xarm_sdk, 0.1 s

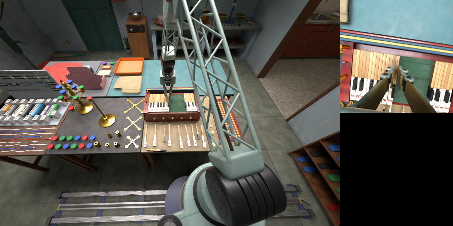R 815 -19 176, 0 0 -100, -26 -97 0, 11. Base. Camera 50 189 1000, 56 -17 -81, -28 -96 0
arm.set_servo_cartesian([815.3, -19.4, 175.6, -180.0, 0.0, -14.8])
arm.set_gripper_position(52)
base.move(0.0, 0.0, 0.0)

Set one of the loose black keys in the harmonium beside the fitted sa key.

arm.set_servo_cartesian([815.4, -19.4, 173.1, -179.9, 0.0, -14.8])
arm.set_gripper_position(0)
base.move(0.0, -0.2, 0.0)
